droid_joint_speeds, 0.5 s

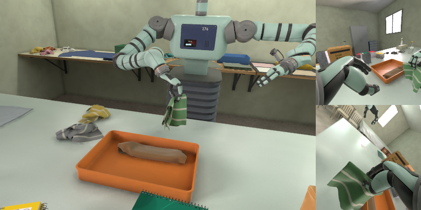R joints 44 38 -41 107 77 -72 18, 471 -44 174, 7 11 -99, 50 86 13, 0, tips 13 37 102, 18 49 105, 3 50 105. L joints 16 92 -29 117 142 -16 -6, 443 273 271, 8 -71 -70, -96 12 -24, 40, tips 12 -13 104, 17 -65 105, 4 -65 105. Torso joints 288. Base. Camera 1283 77 470, -90 -22 -37, -25 97 3

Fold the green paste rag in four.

[0.00, 0.01, 0.01, 0.01, -0.02, 0.00, 0.03, 1.00, 0.000, 0.000, 0.000, 0.000, 0.000, 0.000, 0.000, 0.000, 0.000, 0.00, 0.00, 0.00, 0.00, 0.00, 0.00, 0.00, 0.50, 0.000, 0.000, 0.000, 0.000, 0.000, 0.000, 0.000, 0.000, 0.000, 0.000, 0.000, 0.000, 0.000]
